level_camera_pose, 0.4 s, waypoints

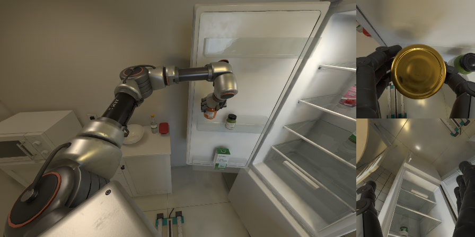R 494 180 78, 0 100 0, -76 0 64, 126, tips 0 -75 145, 23 74 147, 0 74 147, -23 74 147. L 186 312 598, 3 72 69, 100 1 -6, 64, tips 0 44 145, 23 -29 146, 0 -38 147, -23 -35 147. Head 40 33. Camera 817, 0 54 84, 100 0 0
R624545269500600500424500564126t500500500i500500500m500500500r500500500 L546578399503572569600501494064t500500500i500500500m500500500r500500500 E500500

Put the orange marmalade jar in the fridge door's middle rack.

R623545269500600500424500565126 L551578399504572569600500494049t500467492i500519495m500518497r500520496
